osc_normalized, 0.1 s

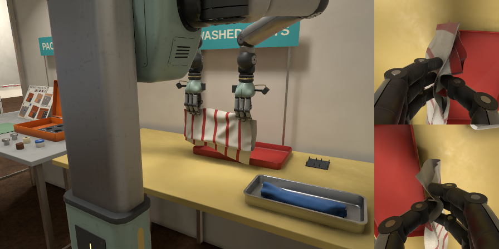R 522 -126 1033, 0 0 -100, -100 0 0, 0, tips 0 -9 144, 23 -2 143, 0 9 147, -23 -1 145. L 529 121 1035, 0 1 -100, 100 0 0, 2, tips 0 13 145, 23 -2 145, 0 -6 147, -23 -2 146. Base. Camera -523 -528 1281, 81 53 -24, 55 -84 -2

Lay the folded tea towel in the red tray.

[0.000, 0.000, 0.000, 0.000, 0.000, 0.000, 1.00, 0.000, 0.000, 0.000, 0.000, 0.000, 0.000, 0.000, 0.000, 0.000, 0.000, 0.000, 0.000, 0.000, 0.000, 0.000, 0.000, 0.000, 0.000, 1.00, 0.000, 0.000, 0.000, 0.000, 0.000, 0.000, 0.000, 0.000, 0.000, 0.000, 0.000, 0.000, 0.016, -0.095, -0.001]
